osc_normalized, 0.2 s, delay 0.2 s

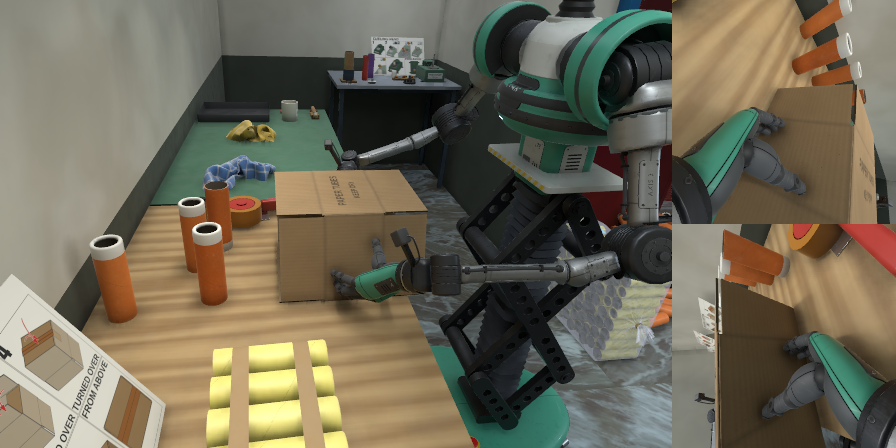R 450 -142 94, -12 99 9, 78 15 -60, 94, tips 15 -8 124, 22 102 125, 4 101 126, -13 102 122, -28 101 104. L 450 138 99, 15 -98 -11, -78 -18 60, 94, tips 15 8 124, 21 -101 126, 4 -102 125, -13 -101 122, -28 -101 104. Base. Camera 619 915 599, -14 -87 -47, -99 14 4

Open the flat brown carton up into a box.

[-0.004, -0.005, 0.124, 0.000, 0.000, 0.000, -0.94, 0.006, 0.000, -0.001, -0.008, -0.006, 0.000, 0.000, 0.000, 0.000, 0.000, 0.000, 0.000, 0.000, 0.000, 0.000, 0.001, 0.002, 0.119, 0.000, 0.000, 0.000, -0.95, 0.000, 0.000, 0.000, 0.000, 0.000, 0.000, 0.000, 0.000, 0.000, 0.000, 0.000, 0.000, 0.000, 0.000, 0.000, 0.000, 0.000, 0.000]
